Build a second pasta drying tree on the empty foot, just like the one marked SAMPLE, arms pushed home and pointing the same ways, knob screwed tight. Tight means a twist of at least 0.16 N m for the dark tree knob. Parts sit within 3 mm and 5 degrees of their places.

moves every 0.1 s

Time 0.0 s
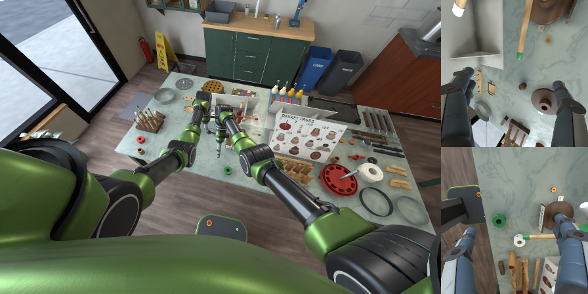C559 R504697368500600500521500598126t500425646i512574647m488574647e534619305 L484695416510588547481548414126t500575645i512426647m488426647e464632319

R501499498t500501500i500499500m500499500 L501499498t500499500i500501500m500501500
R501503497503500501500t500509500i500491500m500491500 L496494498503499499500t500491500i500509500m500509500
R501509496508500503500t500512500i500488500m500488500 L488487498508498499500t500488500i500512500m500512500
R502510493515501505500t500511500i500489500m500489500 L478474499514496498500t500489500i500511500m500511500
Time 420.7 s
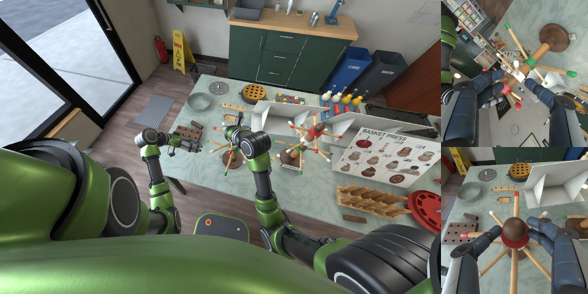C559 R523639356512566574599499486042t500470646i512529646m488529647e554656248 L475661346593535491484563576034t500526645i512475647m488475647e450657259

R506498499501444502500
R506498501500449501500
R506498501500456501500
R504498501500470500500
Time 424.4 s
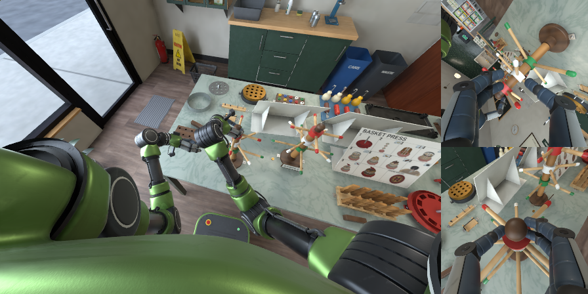C559 R522639357568565533545499411028t500478644i512523646m488523646e536649264 L475661346593535491484563576034t500526645i512475647m488475647e450657259

R500498500501516500500t500516494i500485495m500485495
R500498500501515500500
R499498500501511501500
hold
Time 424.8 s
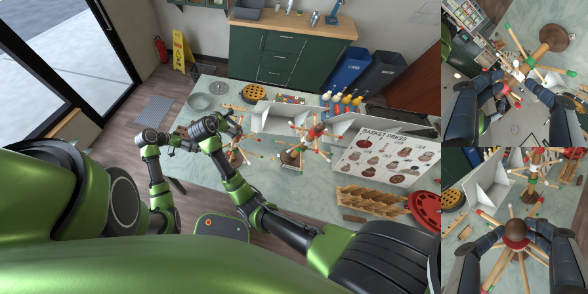C559 R522639357572565522530499405028t500478644i512523646m488523646e532647268 L475661346593535491484563576034t500526645i512475647m488475647e450657259

hold
R501498498501501500500
hold
hold
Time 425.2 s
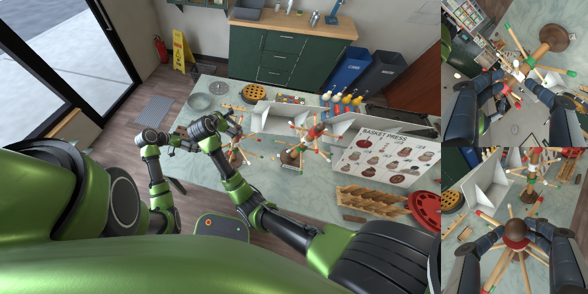C559 R522639357573565522529500404028t500478644i512523646m488523646e532646269 L475661346593535491484563576034t500526645i512475647m488475647e450657259

hold
hold
hold
R501498498
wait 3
R500498498t500510497i500490497m500490497
Rt500502500i500498500m500498500
Rt500499500i500501500m500501500
Rt500498500i500503500m500503500
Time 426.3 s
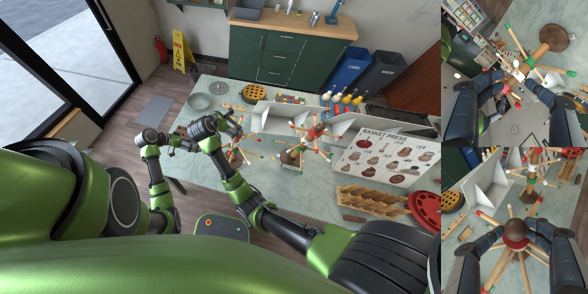C559 R522639357573565522529500404031t500476645i512524647m488524647e532646269 L475661346593535491484563576034t500526645i512475647m488475647e450657259

R501499498500500500500t500497500i500504500m500504500
hold
Rt500498500
hold
Rt500498500m500501500
Rt500498500i500501500
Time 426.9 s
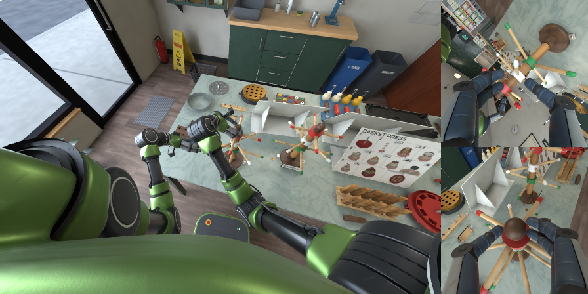C559 R522638357573565522529500404039t500472645i512528647m488528647e532646269 L475661346593535491484563576034t500526645i512475647m488475647e450657259

R501499498500493500500t500498500m500501500
R502500496500476500500m500501500
R504500494500458500500
R506500493500445501500
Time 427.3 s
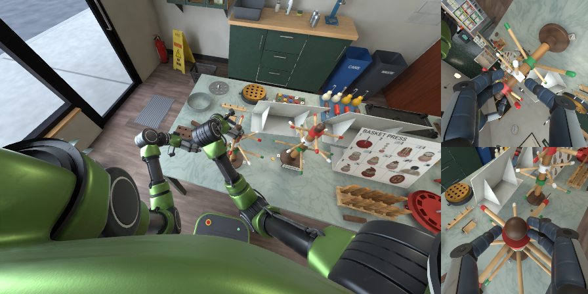C559 R522639357566565536549499413041t500470645i512529647m488529647e537650263 L475661346593535491484563576034t500526645i512475647m488475647e451657258

R507498493500440501500
R506498494500440501500
R505498496501441501500
R505498497501442501500
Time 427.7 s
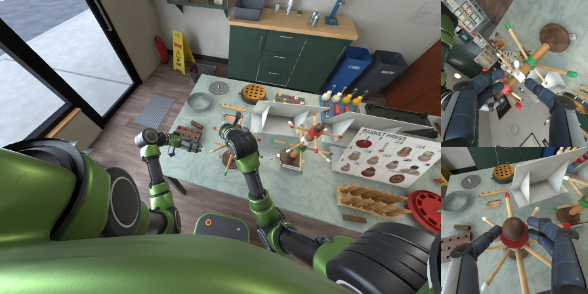C559 R523639356528566569593498464042t500470645i512529647m488529647e551656250 L475661346593535491484563576034t500526645i512475647m488475647e450657259

R505498499501441501500
R506498499500440501500
R506498501500440501500
R507497500500450501500
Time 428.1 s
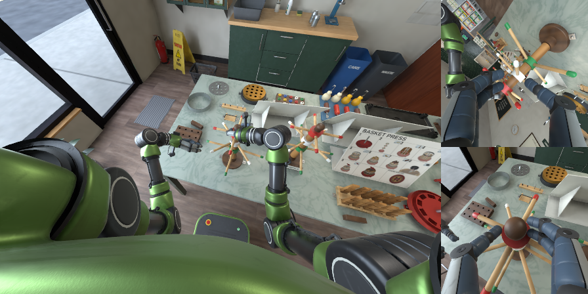C559 R523639356477566572595499531042t500470645i512529647m488529647e557655254 L475661346593535491484563576034t500526645i512475647m488475647e450657259

R505497500500469501500
hold
hold
hold
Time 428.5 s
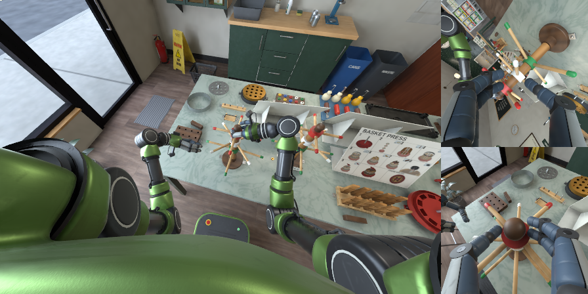C559 R524638356458565563583500555042t500470645i512529647m488529647e559653261 L475661346593535491483563576034t500526645i512475647m488475647e450657259

hold
R501500500500500500500
hold
Rt500504500i500495500m500495500
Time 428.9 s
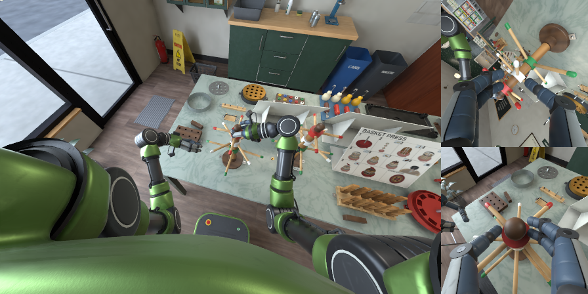C559 R524638356458566563583500555042t500470645i512529647m488529647e559653261 L475661346593535491484563576034t500526645i512475647m488475647e450657259

hold
Rt500504500i500495500m500495500
Rt500504500i500496500m500496500
Rt500507498i500495498m500495498
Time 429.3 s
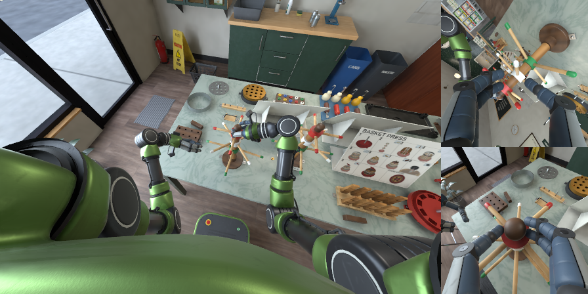C559 R524638356458566563583500555033t500474645i512524647m488524647e559653261 L475661346593535491484563576034t500526645i512475647m488475647e450657259

Rt500518494i500486496m500487496
Rt500526488i500479492m500479492
Rt500524489i500480493m500481493
R499500498500510500500t500524490i500479493m500480493
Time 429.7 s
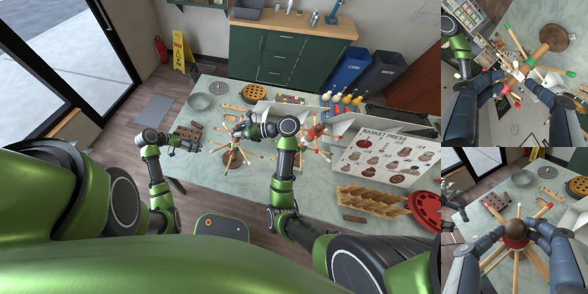C559 R524638356458566563583500555028t500478644i512523646m488523646e559653261 L475661346593535491484563576034t500526645i512475647m488475647e450657259

R497500498500527500500t500522491m500479493
R495500497500544500500t500523491
R494501497500554500500
R494501497501559500500
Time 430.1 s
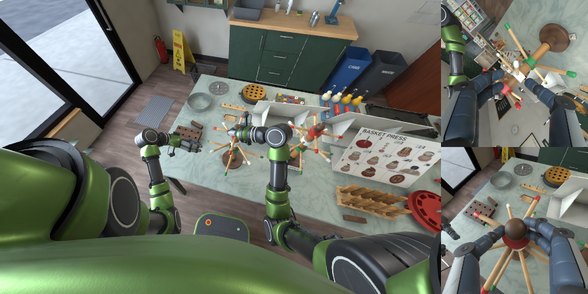C559 R523639357487567574598499518028t500478644i512523646m488523646e556655252 L475661346593535491484563576034t500526645i512475647m488475647e450657259

R495500499501559500500
R495500501501559500500
R495500503502560500500t500522492m500480493
R494500503502562500500
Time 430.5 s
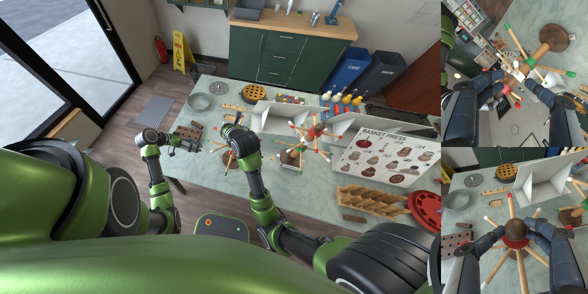C559 R523639357537566565588498452028t500478644i512523646m488522646e549655252 L475661346593535491484563576034t500526645i512475647m488475647e450657260

R495500503502562500500
R495499503502559500500t500521492i500480493
R497499502502545500500
R498499500501527500500
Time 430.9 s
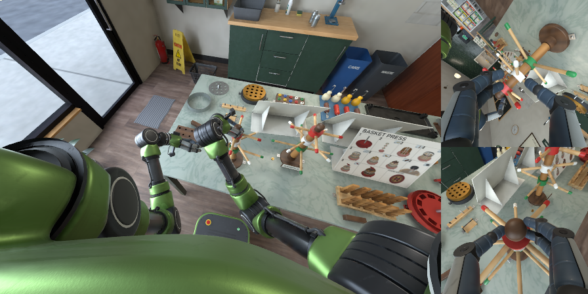C559 R522639358570566529539499408028t500477644i512523646m488522646e534648267 L475661346593535491484563576034t500526645i512475647m488475647e450657259

R500499499501511500500
R501499498
hold
R501499498
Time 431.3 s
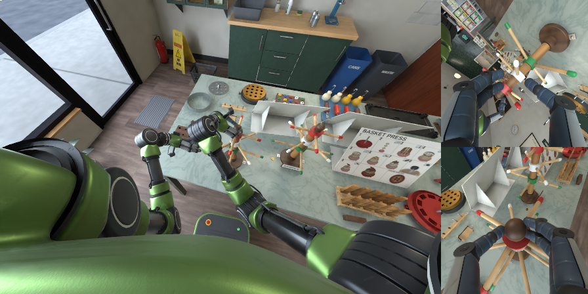C559 R522639357572565523530500405028t500477644i512523646m488522646e532646269 L475661346593535491484563576034t500526645i512475647m488475647e450657259

hold
hold
R501500499
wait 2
R501500499t500514495i500487496m500487496
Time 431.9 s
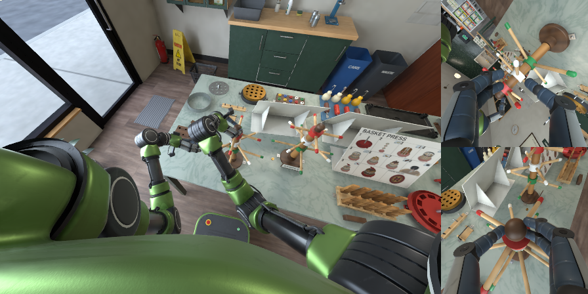C559 R522639357572565523530500405028t500477644i512523646m488522646e532647269 L475661346593535491484563576034t500526645i512475647m488475647e450657259

Rt500503499i500497499m500497499
Rt500499500i500501500m500501500
Rt500498500i500502500m500502500
Rt500497500i500503500m500503500
Ri500503500m500503500
hold
Ri500502500m500502500
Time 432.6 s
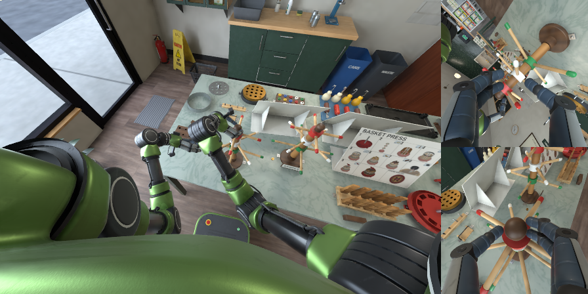C559 R522639357572565523530500405037t500473644i512527646m488527646e532647269 L475661346593535491484563576034t500526645i512475647m488475647e450657259

R501499498500496500500t500499501m500502500
R502499497500483500500t500498501
R503500495500467500500t500498501i500501500
R505500494499452500500
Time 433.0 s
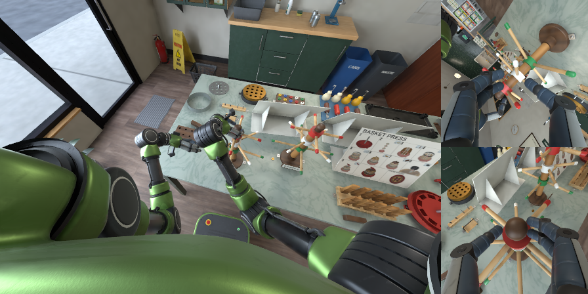C559 R523639357565565538551499414040t500471645i512528646m488528646e536649264 L475661346593535491484563576034t500526645i512475647m488475647e450657259

R506500493500443500500t500499500
R506499493500441501500
R506499494501442501500t500499500
R505498496501446501500
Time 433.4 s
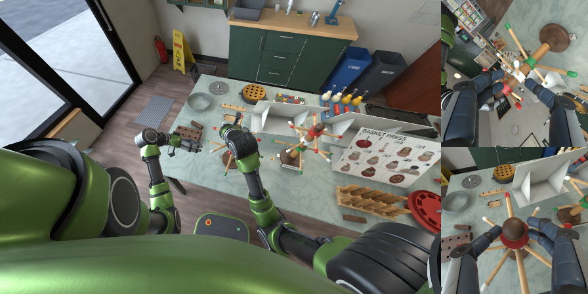C559 R523639357528566570593499464042t500470645i512529647m488529646e550655251 L475661346593535491484563576034t500526645i512475647m488475647e450657259

R504498498501452501500
R502497499501466501500
hold
hold
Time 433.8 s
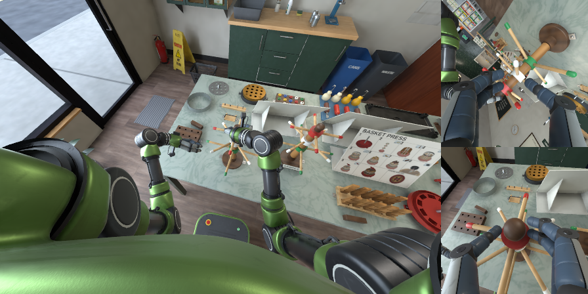C559 R523639356500565576600500500042t500470645i512529647m488529646e555656248 L475661346593535491484563576034t500526645i512475647m488475647e450657259

hold
hold
hold
R501500499t500504500i500495500m500496500
hold
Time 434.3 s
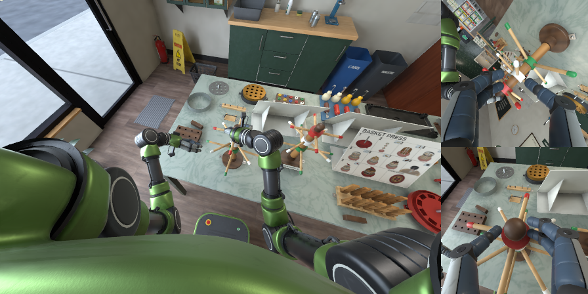C559 R523639356500565576600500501040t500471645i512528647m488528646e555656248 L475661346593535491484563576034t500526645i512475647m488475647e450657259

Rt500504500i500495500m500496500
Rt500504500i500495500m500496500
Rt500504500i500495500m500496500
Rt500499500i500501500m500496500
Rt500503499i500497499m500498500
Rt500515495i500488496m500490497
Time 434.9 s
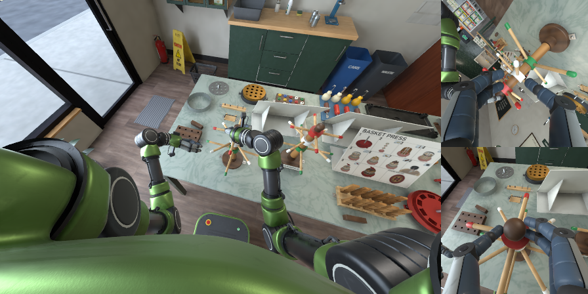C559 R523639356500565576600500501032t500474645i512524647m488523647e555656248 L475661346593535491484563576034t500526645i512475647m488475647e450657259

Rt500526490i500480493m500483494
Rt500521492i500483495m500485495
R500499498500504500500m500484495
R499499498500513500500t500522491i500481493m500482493
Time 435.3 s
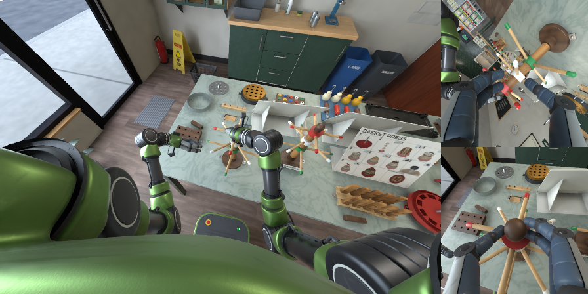C559 R523639356500566576600499500028t500477644i512522646m488522646e555656248 L475661346593535491484563576034t500526645i512475647m488475647e450657259

R498499499500522500500t500524490i500478492m500480493
R497499499500528500500t500527488i500476491m500478491
R496499500501532501500
R496499500501534501500
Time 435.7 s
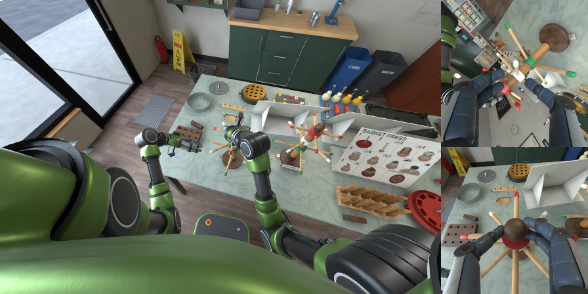C559 R523639357522566572596499472027t500478644i512522646m488522646e553656249 L475661346593535491484563576034t500526645i512475647m488475647e450657259

R497499500501536500500m500478492
R497499501501537500500
R497498500501535500500
R498498500501528501500
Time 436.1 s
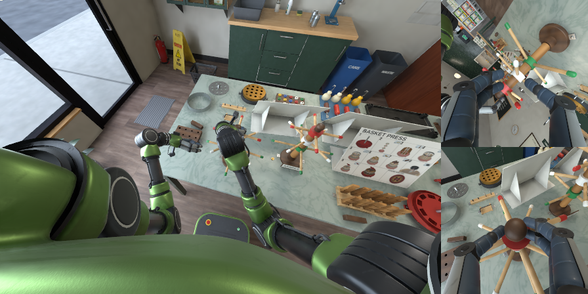C559 R522639357549566557576499435027t500478644i512522647m488522646e545654255 L475661346593535491484563576034t500526645i512475647m488475647e450657259

R501499498500498500500
hold
hold
hold
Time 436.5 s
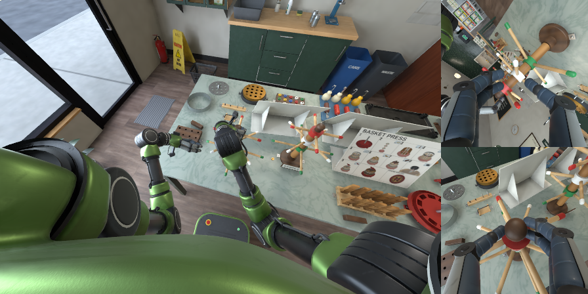C559 R523639357549566558577498437027t500478644i512523647m488522646e546654255 L475661346593535491484563576034t500526645i512475647m488475647e450657259

hold
hold
hold
Rt500517494i500483494m500485495
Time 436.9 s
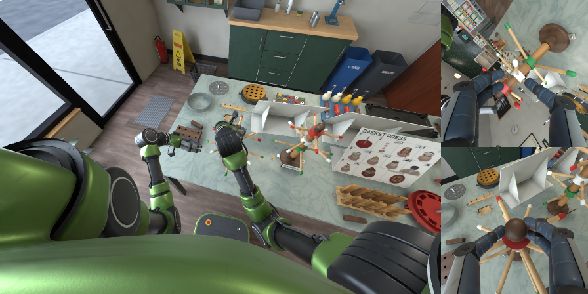C559 R523639357549566558577498437027t500478644i512523647m488522646e546654254 L475661346593535491484563576034t500526645i512475647m488475647e450657259

Rt500504499i500496499m500496499
Rt500499500i500501500m500501500
Rt500498500i500502500m500502500
Rt500497500i500503500m500503500
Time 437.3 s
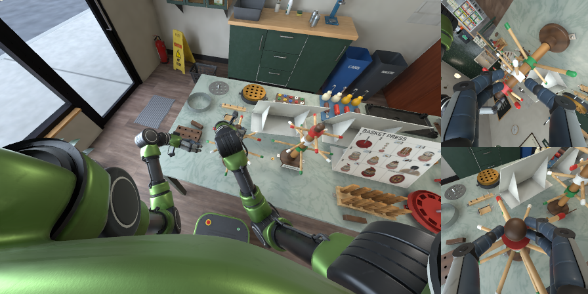C559 R522639357548566558578499437033t500475644i512525647m488524646e546654255 L475661346593535491484563576034t500526645i512475647m488475647e450657259

Rt500496500i500505500m500505500
Rt500495501m500505500
R501500499t500497501
Rt500498501
hold
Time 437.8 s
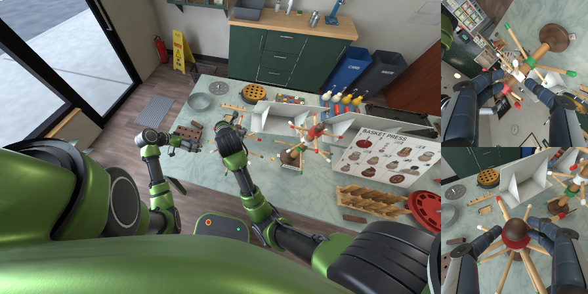C559 R522639357548566558578499437043t500470645i512530647m488529647e546654255 L475661346593535491484563576034t500526645i512475647m488475647e450657259

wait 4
Rt500505500i500494500m500495500
hold
Rt500505500i500494500m500495500
Rt500505500i500494500m500495500
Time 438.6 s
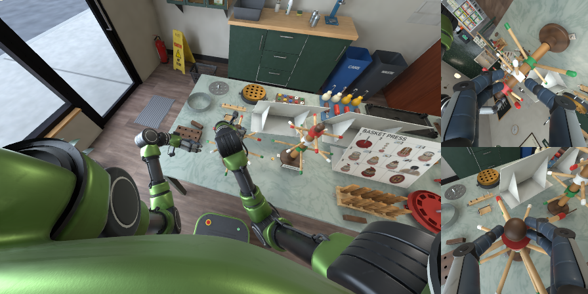C559 R523639357548566558577499437034t500474646i512525647m488525646e546654254 L475661346593535491484563576034t500526645i512475647m488475647e450657259

Rt500505500i500497500m500495500
Rt500500499i500499499m500495500
Rt500508497i500492497m500495498
Rt500519492i500483494m500487495
Rt500526489i500479493m500482493
Rt500522492i500482494m500485495
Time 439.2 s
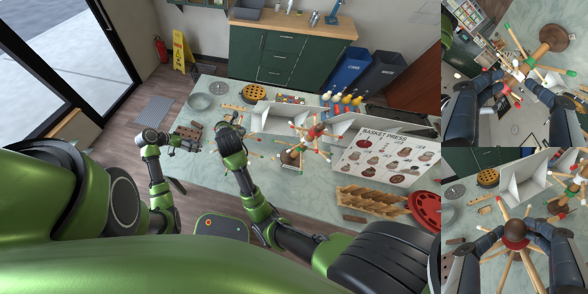C559 R523639357548566558577499437027t500478644i512522646m488522646e546654254 L475661346593535491484563576034t500526645i512475647m488475647e450657259

R500498498501502500500t500524491i500480493m500482494
R499498498502509500500t500526489i500478492m500480493
R498497499503516500500t500528487i500476491m500478492
R498498500502521500500
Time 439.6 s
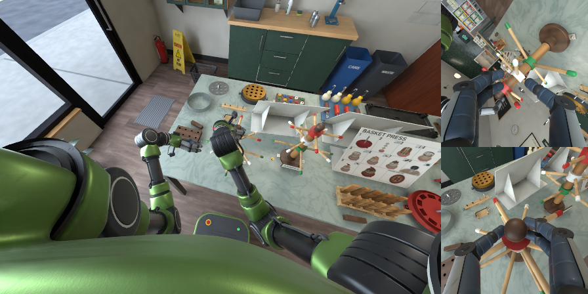C559 R522639357555565553570499429027t500478644i512522646m488522646e544653256 L475661346593535491484563576034t500526645i512475647m488475647e450657259

R498498501501522500500t500527488
R499498500501523500500
R499498500501522501500
R500499498500496500500
